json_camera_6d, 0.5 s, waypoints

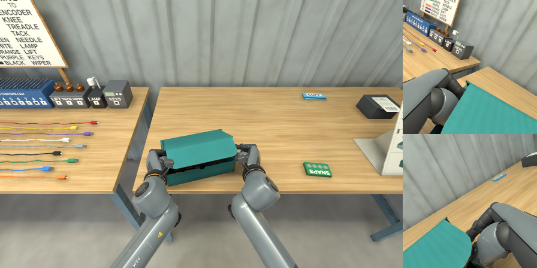R 114 57 675, -58 -13 81, 75 -49 45, 0, tips 16 35 124, 24 52 125, 6 45 63, -14 42 56. L -103 70 670, 52 -15 84, 80 44 -41, 0, tips 12 -48 119, 23 -38 120, 6 -45 64, -14 -43 56. Base. Head 0 46. Camera 628, 0 -70 -72
{"right": {"position": [0.114, 0.057, 0.675], "rotation": [-0.333, -0.864, -0.378, 0.747, -0.486, 0.453], "gripper": 0.000, "thumb": [0.016, 0.035, 0.124], "index": [0.024, 0.052, 0.125], "middle": [0.006, 0.045, 0.063], "ring": [-0.014, 0.042, 0.056]}, "left": {"position": [-0.103, 0.070, 0.670], "rotation": [0.310, -0.884, -0.350, 0.796, 0.443, -0.413], "gripper": 0.000, "thumb": [0.012, -0.048, 0.119], "index": [0.023, -0.038, 0.120], "middle": [0.006, -0.045, 0.064], "ring": [-0.014, -0.043, 0.056]}, "base": [0.000, 0.000, 0.000], "head": [-0.001, 0.802]}

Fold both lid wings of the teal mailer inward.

{"right": {"position": [0.118, 0.061, 0.677], "rotation": [-0.342, -0.864, -0.369, 0.738, -0.490, 0.464], "gripper": 0.000, "thumb": [0.016, 0.034, 0.124], "index": [0.024, 0.053, 0.125], "middle": [0.006, 0.045, 0.064], "ring": [-0.013, 0.042, 0.056]}, "left": {"position": [-0.108, 0.071, 0.669], "rotation": [0.310, -0.884, -0.349, 0.795, 0.443, -0.414], "gripper": 0.005, "thumb": [0.014, -0.029, 0.123], "index": [0.025, -0.061, 0.125], "middle": [0.006, -0.044, 0.074], "ring": [-0.013, -0.040, 0.065]}, "base": [0.000, 0.000, 0.000], "head": [-0.002, 0.802]}
